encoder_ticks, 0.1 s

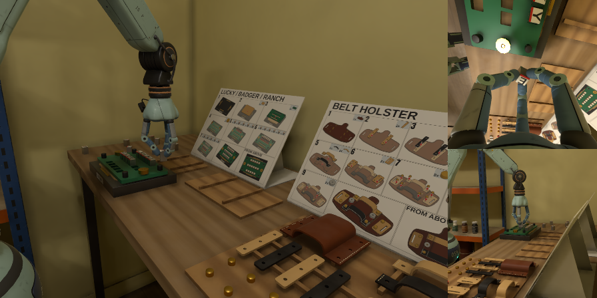R joints -16 15 111 -4 45 45, 413 116 114, 1 -1 -100, 90 -44 1, 17, tips 0 -15 146, 15 8 147, -15 9 146. Torso joints 259. Base. Camera 1 -541 337, 68 68 -27, 71 -70 3
1869,2219,3315,2000,2557,2555,17,0,-15,146,15,8,147,-15,9,146,259,0,0,2048

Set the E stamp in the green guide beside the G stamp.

1830,2221,3315,1995,2559,2309,2,0,-8,143,4,3,141,-4,3,141,259,0,0,2048
